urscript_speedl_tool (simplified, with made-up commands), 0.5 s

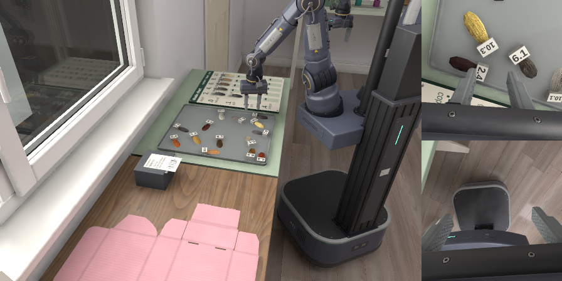R 627 574 1680, 0 100 0, 94 0 35, 110. L 181 745 1321, 0 100 0, -100 0 -4, 42. Base. Camera 815, 0 58 82, 100 0 0

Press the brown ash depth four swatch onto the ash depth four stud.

right: speedl(in_tool([-0.001, 0.000, 0.000, 0.00, 0.00, 0.00]), a=5)
right: rq_move(0)
left: speedl(in_tool([0.199, -0.056, 0.006, 0.01, 0.00, -1.67]), a=5)
left: rq_move(157)
set_base([0.000, 0.000, 0.000])
